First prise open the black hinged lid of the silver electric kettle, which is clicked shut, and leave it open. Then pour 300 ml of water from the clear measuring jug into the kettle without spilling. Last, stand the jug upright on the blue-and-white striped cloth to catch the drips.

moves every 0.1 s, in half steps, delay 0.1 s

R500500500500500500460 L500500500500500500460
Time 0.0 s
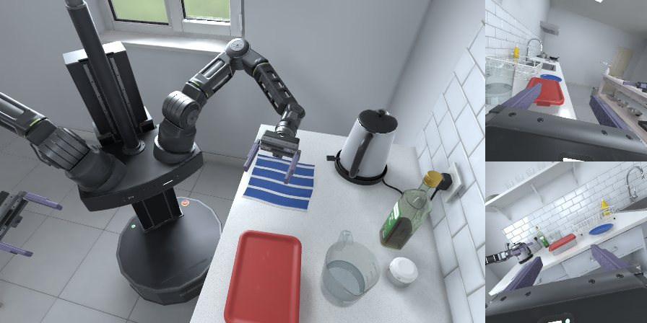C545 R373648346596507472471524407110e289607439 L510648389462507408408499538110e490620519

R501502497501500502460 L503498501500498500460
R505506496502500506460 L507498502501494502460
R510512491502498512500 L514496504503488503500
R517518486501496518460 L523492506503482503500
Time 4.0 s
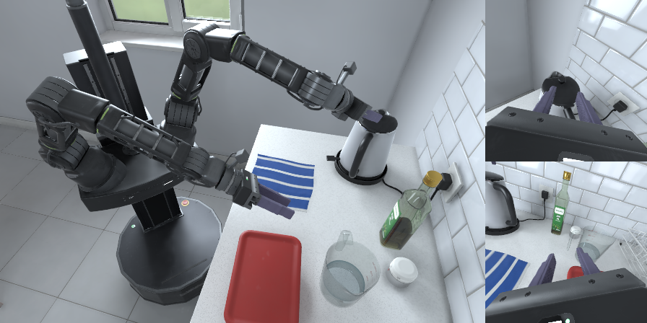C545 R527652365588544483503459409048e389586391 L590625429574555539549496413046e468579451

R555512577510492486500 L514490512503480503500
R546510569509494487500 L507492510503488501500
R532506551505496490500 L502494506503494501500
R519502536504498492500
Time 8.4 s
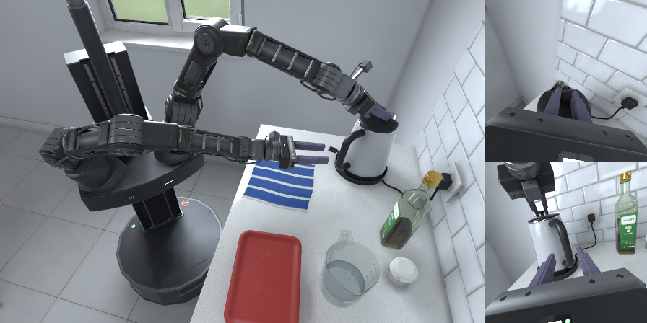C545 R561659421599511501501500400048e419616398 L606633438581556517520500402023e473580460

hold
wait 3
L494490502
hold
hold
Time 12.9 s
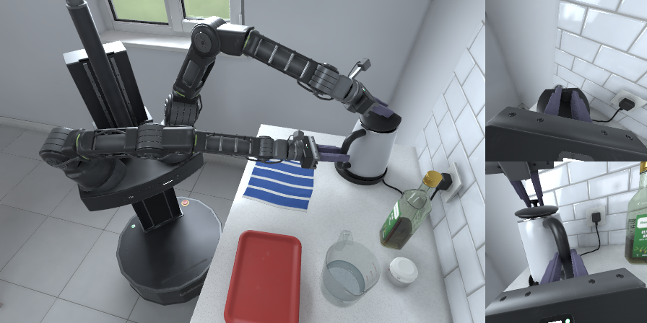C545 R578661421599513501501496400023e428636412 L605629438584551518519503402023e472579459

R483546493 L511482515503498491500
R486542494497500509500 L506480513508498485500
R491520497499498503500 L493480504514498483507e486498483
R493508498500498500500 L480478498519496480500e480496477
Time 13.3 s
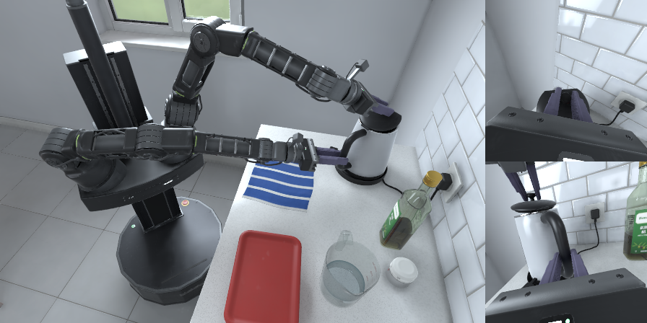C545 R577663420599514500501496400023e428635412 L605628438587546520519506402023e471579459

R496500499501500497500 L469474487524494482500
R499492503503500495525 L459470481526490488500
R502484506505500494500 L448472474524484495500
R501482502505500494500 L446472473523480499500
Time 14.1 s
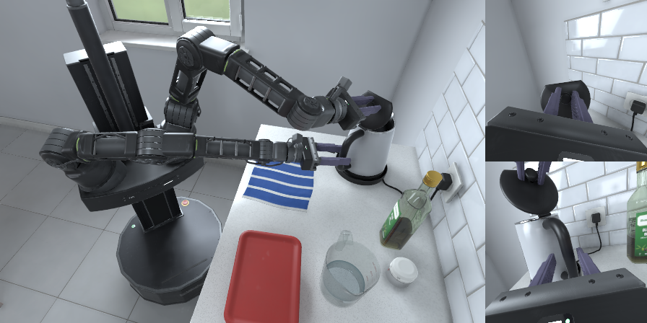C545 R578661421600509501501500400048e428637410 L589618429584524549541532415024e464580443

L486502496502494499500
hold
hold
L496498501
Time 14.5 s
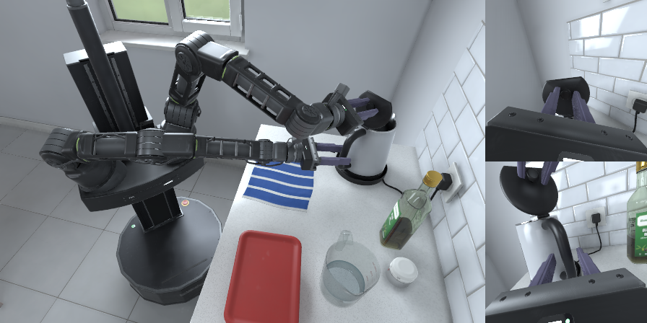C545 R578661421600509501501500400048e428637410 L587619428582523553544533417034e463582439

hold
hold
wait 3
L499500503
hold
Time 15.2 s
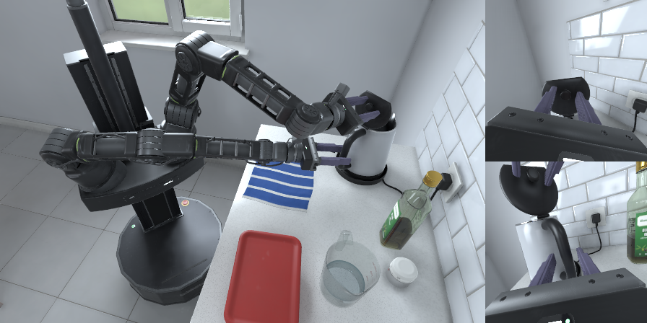C545 R578661421600509501501500400048e428637409 L587619428582523553544533417044e463582439

hold
hold
R489498499
R479496500e494470487
R466494498
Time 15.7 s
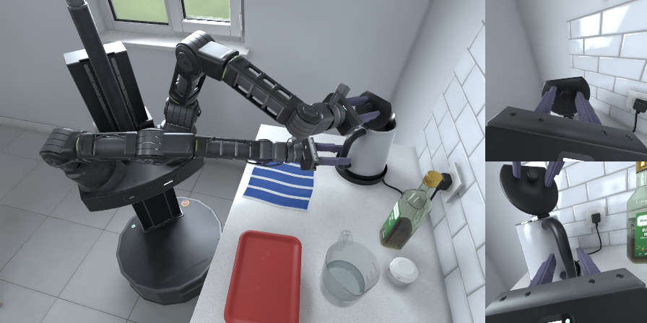C545 R578661421600509501501500400048e428636409 L587619428582523553544533417044e464582439

R453494496
R437492486501500502500
R425488475499500504500
R419486462500502508500
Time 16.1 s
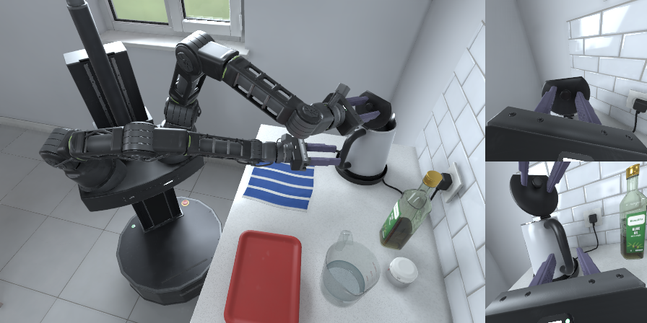C545 R568660419600509501501500400048e423623400 L587619428582523553544533417044e464582439

R416486451500502508500e444426453 L496496499
R415486442501502510500 L491496497
R416484438501502510500 L483494493
R416484438499502511500 L472492484
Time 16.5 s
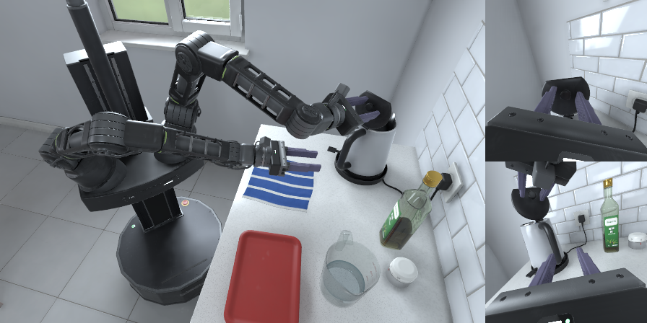C545 R550657409599515500500501400048e410607389 L586619428582523553544533417044e463582439

R416484438499502511500 L460492473498502501500
R414484439501502510500e424450471 L452500458495504504500
R414484439502502512500 L447510445494508506484
R415484436500502513500 L450526432490512509500
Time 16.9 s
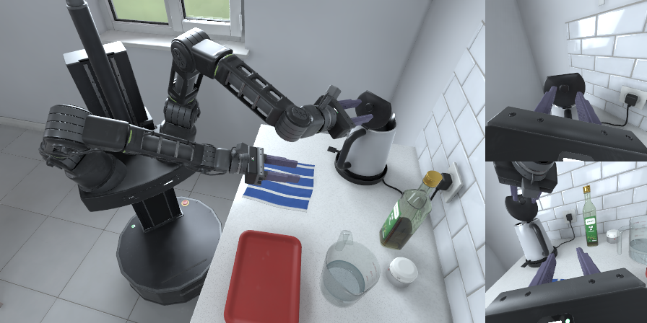C545 R532654396598522498498501400048e394596381 L579618422582525551543532415044e460580440

R415484436499502511500 L456540426489516512500e484500490
R416484438501502510500 L460548418487518512500
R416484438501502510500 L461552414485520513500
R414484437501502510500 L459554414484520515500
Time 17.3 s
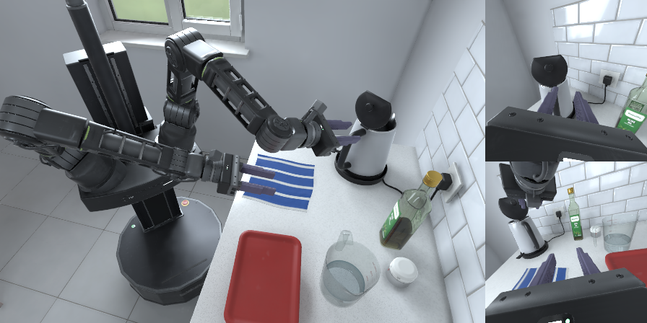C545 R514650382595530496496501400048e376588377 L569627405585535539530528409032e457579439

R414484437501502510500e408494480 L460552416484520515500
R416484438499502511500e409500484 L460552416486520515500
R415484436499502511500 L457552415486520515500
R415484436501502510500 L459552414483520514500
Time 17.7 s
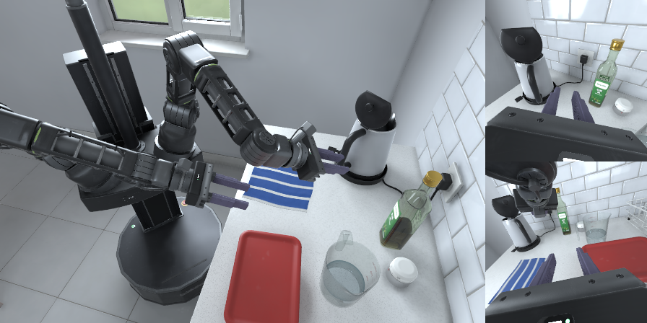C545 R495647368593537494494501400048e356585374 L561639386585548522514520403028e456580437

R416482438501502510500 L463552415483520514500
R416482438501502510500 L472556415486520515500
R415482436501502510500 L480556416486518515500
R415482436501500510500 L488552426487516512500
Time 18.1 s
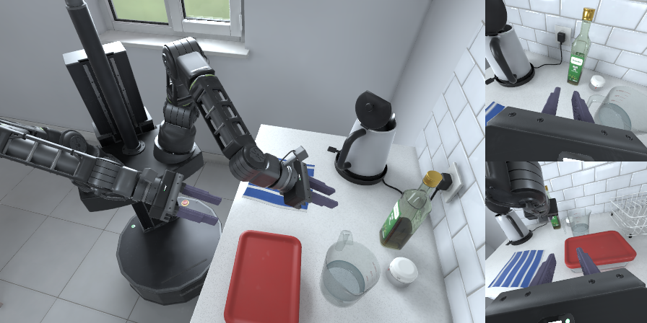C545 R477644354589544493492500400048e337587374 L553651366581558504498510400028e456583432

R419482439501500510500 L492542440488514510500
R427484447500502508500 L496530459492512507500
R441486458500502506500 L499518477495508504500
R457488469499500504500 L501506491
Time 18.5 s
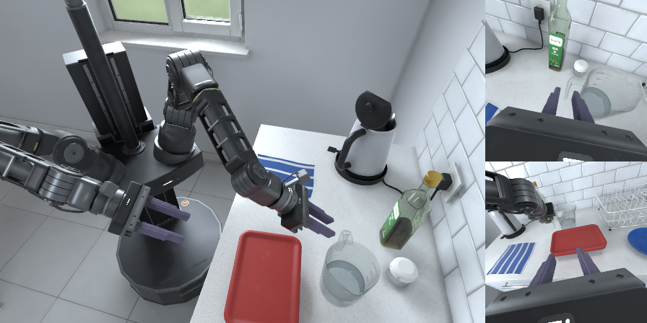C545 R459642341586551492491501400048e324589377 L551661353576564491487501401028e459587427

R474492483
R487494493501500502500
hold
hold
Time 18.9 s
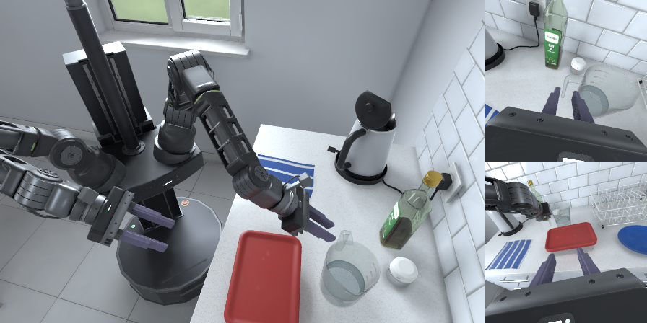C545 R453640336584553492490500400048e320590379 L551662351576564490486500401028e459587426

hold
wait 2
R501500502
R501500504 L501500502
R501498504
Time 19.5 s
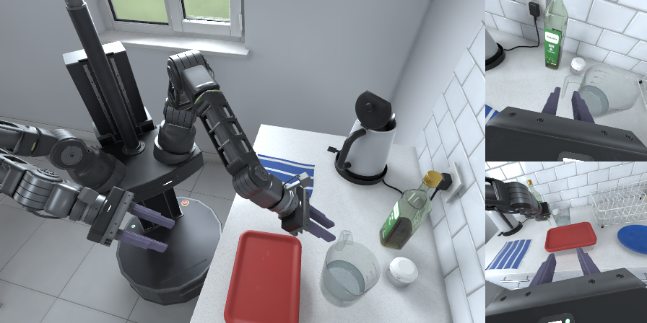C545 R453640336584553492490500400048e321590379 L551662351576564490486500401028e459587426

hold
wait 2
L505502503
L513508502
L523518499
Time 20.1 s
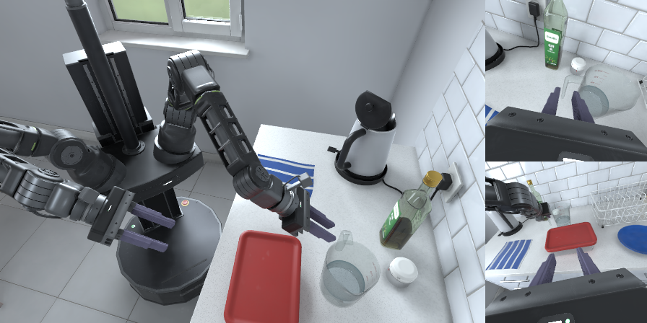C545 R453640336584553492490500400048e321590379 L552662351576564490486500401028e460588426

L529526499
L533530498e511524476
L533528498
L527522500
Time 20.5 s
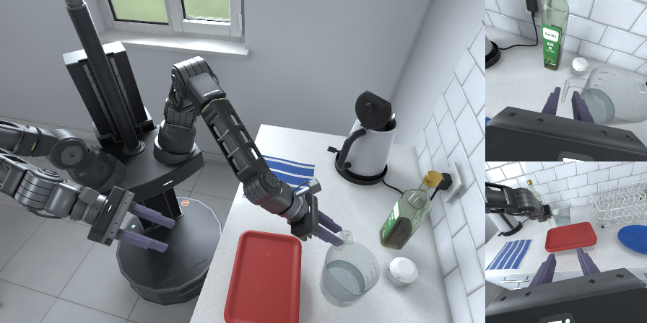C545 R453640336584553492490500400048e321590379 L558668351576564490486500401028e462592422

L521518500
L515510500
L509506501
hold
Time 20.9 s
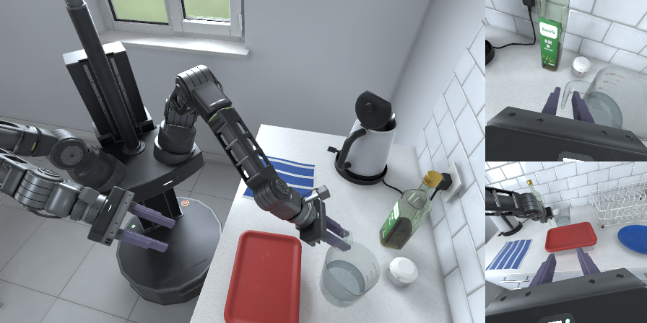C545 R453640337584553492490500400048e321590379 L563672350576564490486500401028e465595420

L501498502
hold
L499498503500500500472
hold
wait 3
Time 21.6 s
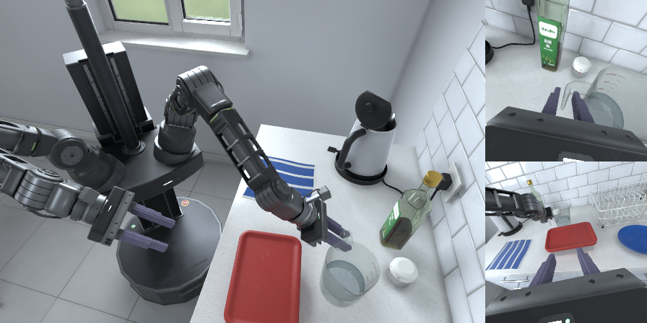C545 R453640337584553492490500400048e321590379 L564673350576564490486500401028e465595420

hold
hold
hold
L499502504
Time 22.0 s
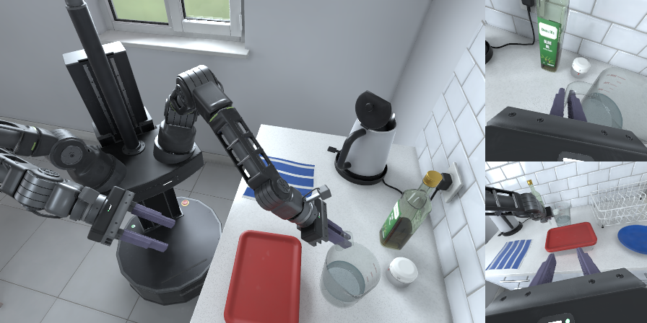C545 R453640337584553492490500400048e321590379 L564672350576564488486499401010e465595420

L499498504
L499490504502498499500
L499480504
L501470502498500501500
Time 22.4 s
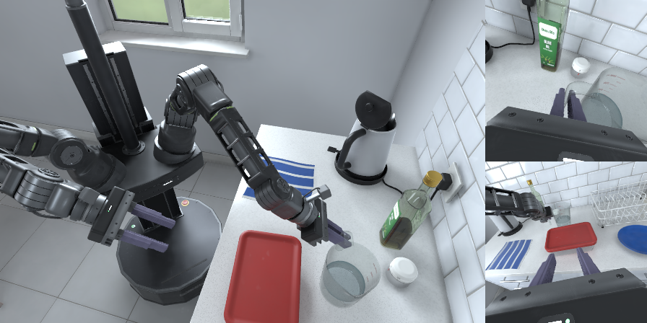C545 R453640336584553492490500400048e321590379 L564672350576564489486499401009e465595420

L499460498
L498458501490500501500
L498462501
L498472501494500500500
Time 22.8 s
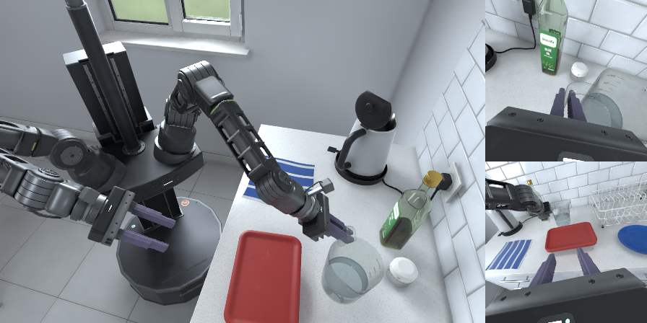C545 R453640337584553492490500400048e321590379 L564665350575565489486499401009e466593423

L498480501
L497488499
L497492499494500500500
hold
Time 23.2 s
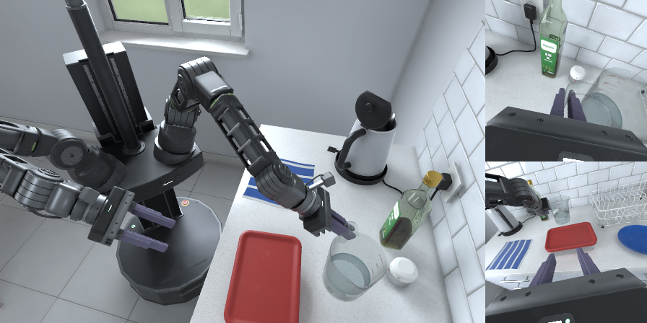C545 R453640336584553492490500400048e321590379 L564661350575565488486498401009e466592424

hold
L499496503
L499494504
L499490511
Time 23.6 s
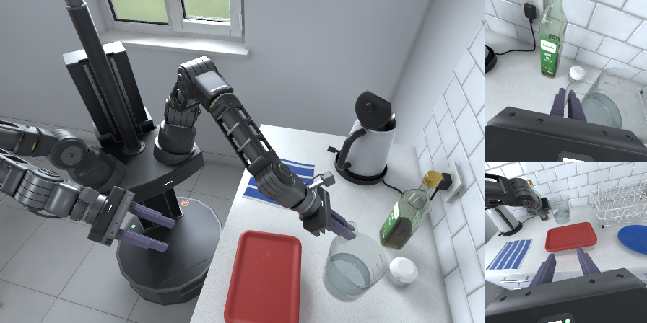C545 R453640336584553492490500400048e321590379 L564661350575565487486496401009e466591425

L498484520
L497478532497502499500
L497472545499502498500
L497466557502502499500
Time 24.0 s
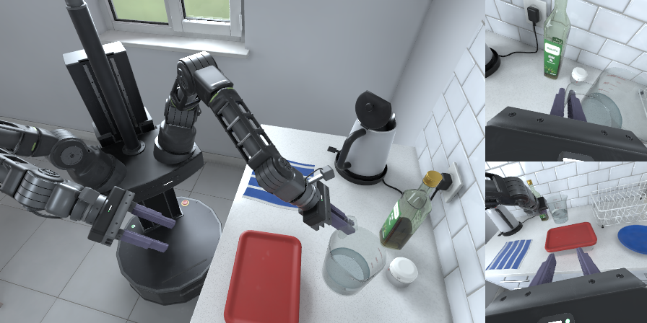C545 R453640336584553492490500400048e321590379 L564659354575564487486497401009e465588428

L496458568502502499500
L496452581501502497500
L494448590503502497500
L493448592506502498500
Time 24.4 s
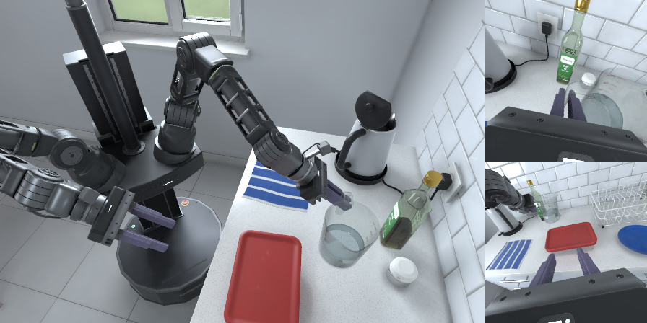C545 R453640336584553492490500400048e321590379 L563651368576564487483501401009e464581442

L493446592506502498500
L493446592504504499500
L493448594504504499500
L494448596505502496500
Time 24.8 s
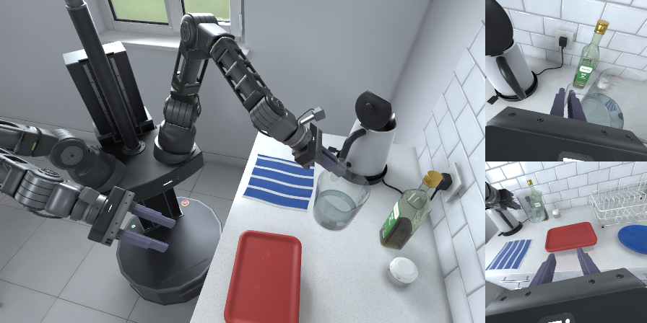C545 R453640337584553492490500400048e321590379 L562640389576564489480507402009e464576465

L493448594505502496500
L493448594506504498500e512526605
L495448594506504498500e510534601
L498448595503502497500e505538592
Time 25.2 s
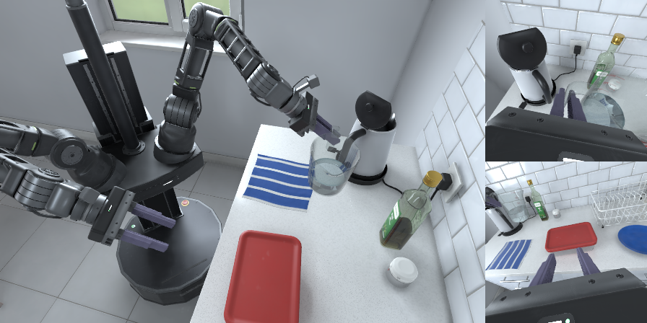C545 R454640337584553492490500400048e321590378 L560630409577563490477514404009e466579489

L500448594503502497500e497540585
L502446596505504496500e491540574
L507448596505504496500
L513450596503502497500e472524551
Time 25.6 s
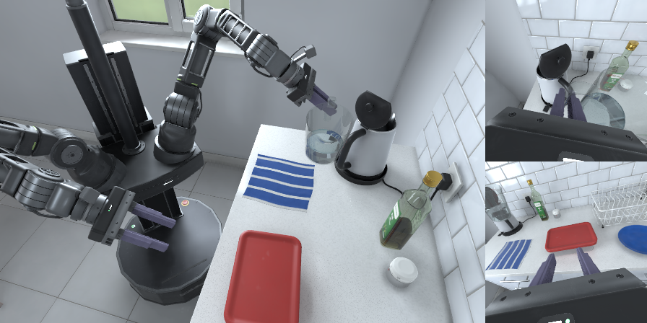C545 R454640337584553492490500400048e321590378 L561620430577563491474520406009e466588508

L517450597503502497500
L521450594505504496500e470514530
L526452592505504496500e471506521
L532454591505502496500e484508517
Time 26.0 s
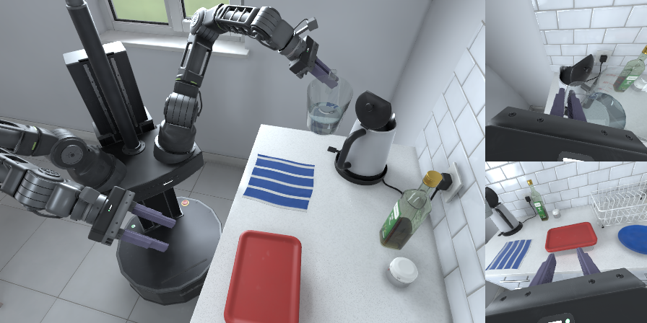C545 R454640337584553492490500400048e321590378 L565610451578562492471525408009e460593518

L540460588505502496500e498512515
L549468583505504496500e509512508
L556474575503504497500e517510501
L564480566503504497500e527508494
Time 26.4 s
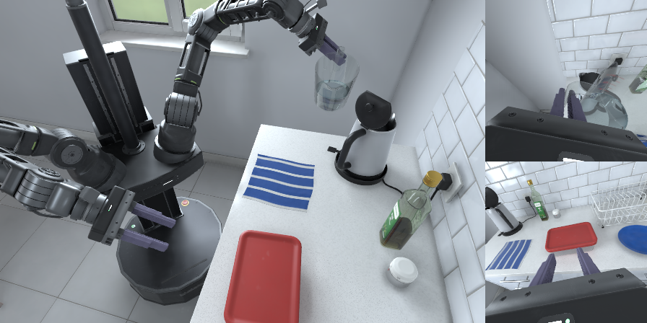C545 R454640337584553492490500400048e321590378 L574603470579561494469532410009e459595521

L571488555505504496500e536504487
L576498544507504496500e542502481
L582508529507504496500e551504474
L587516517505504496500e563516474
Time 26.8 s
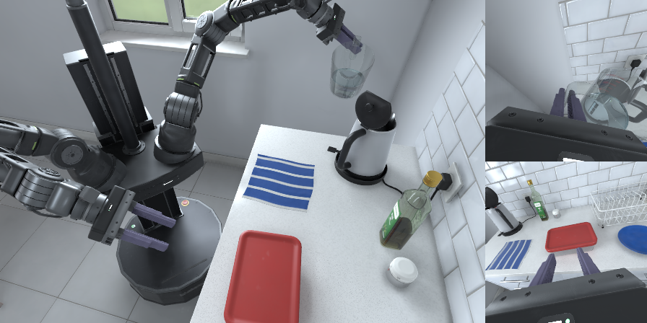C545 R454640337584553492490500400048e321590379 L591601483580560495466537414009e466596518

L587524503505506496500e570522470
L584532493506506498500e569524466
L575530485507504496500e564526464
L563528481507504496500e555526466
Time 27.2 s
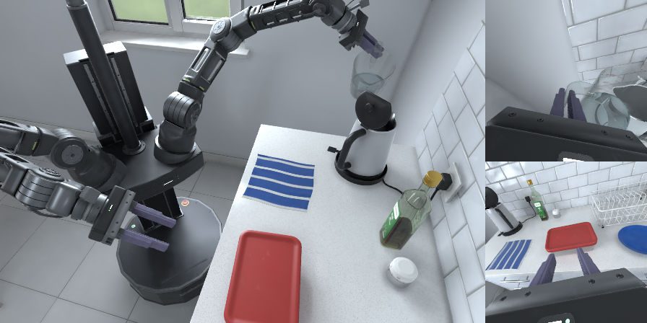C545 R454640337584553492490500400048e321589379 L611608486581559496464543417009e481600511

L550522478509504495500e545522469
L537514478511502495500
L523508480513502494500
L510498484515502493500
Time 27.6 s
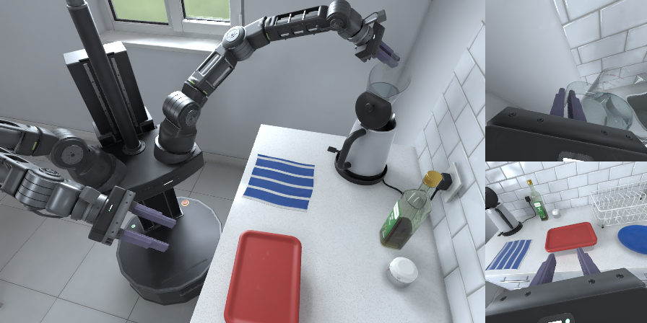C545 R454640337584553492490500400048e321590379 L624614482583556500465552422009e490604505

L500490487517502493500
L494486487515500493500
L493484492511500495500
L493486492509502495500
